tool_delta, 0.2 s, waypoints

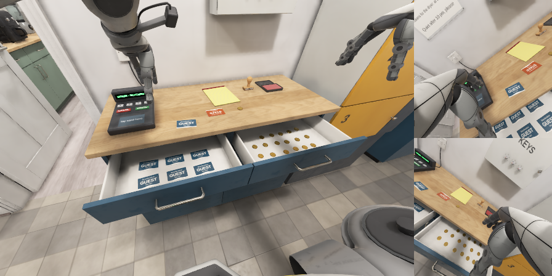R 410 128 410, 0 100 0, -27 0 96, 104, tips 9 -10 133, 25 112 135, 7 113 135, -11 113 131. L -155 182 401, 0 100 0, 27 0 -96, 104, tips 9 10 133, 25 -112 135, 6 -113 135, -11 -113 131. Camera 553, 0 68 73, 100 0 0

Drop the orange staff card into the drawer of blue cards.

R500500500 L500499500i499500500m500502500
